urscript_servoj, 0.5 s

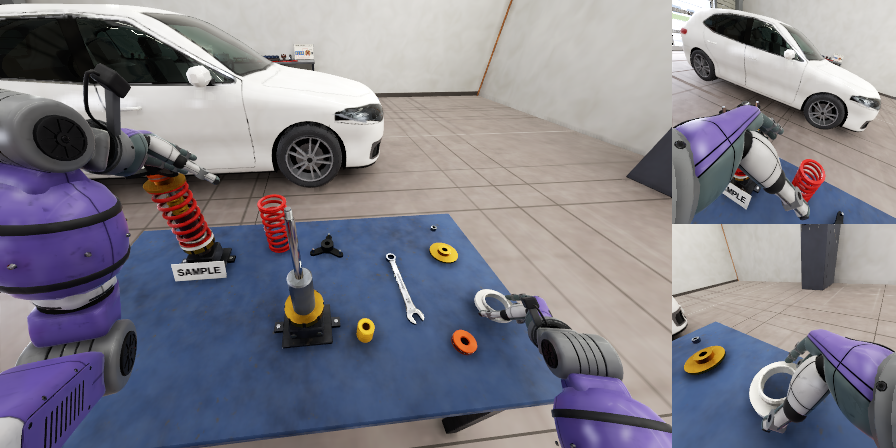R joints 29 25 4 102 10 -51 73, 554 -335 741, 51 37 -78, 59 -81 0, 57, tips 15 -2 124, 16 95 125, 6 45 63, -10 42 56. L joints 61 32 17 128 27 -107 71, 528 342 1070, 58 -40 -70, -57 -82 0, 96, tips 15 12 123, 21 -106 124, 4 -106 125, -13 -107 122. Torso joints 377. Base. Camera 186 15 1266, 75 14 -65, 18 -98 0
servoj([0.4977, 0.4281, 0.0730, 1.7786, 0.1724, -0.8946, 1.2670]) # right
rq_move(103) # right
set_thumb([0.015, -0.002, 0.124]) # right
set_index([0.016, 0.095, 0.125]) # right
set_middle([0.006, 0.045, 0.063]) # right
set_ring([-0.010, 0.042, 0.056]) # right
servoj([1.0695, 0.5621, 0.2892, 2.2415, 0.4744, -1.8750, 1.2458]) # left
rq_move(0) # left
set_thumb([0.015, 0.012, 0.123]) # left
set_index([0.021, -0.106, 0.124]) # left
set_middle([0.004, -0.106, 0.125]) # left
set_ring([-0.013, -0.107, 0.122]) # left
set_torso([0.377])
set_base([0.000, 0.000, 0.0000])

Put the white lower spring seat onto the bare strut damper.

servoj([0.5022, 0.5026, 0.0131, 2.0834, 0.2867, -1.1321, 1.2426]) # right
rq_move(143) # right
set_thumb([0.016, 0.012, 0.125]) # right
set_index([0.016, 0.081, 0.126]) # right
set_ring([-0.010, 0.041, 0.057]) # right
servoj([1.0665, 0.5614, 0.2896, 2.2416, 0.4737, -1.8732, 1.2453]) # left
set_base([0.000, 0.000, -0.0003])
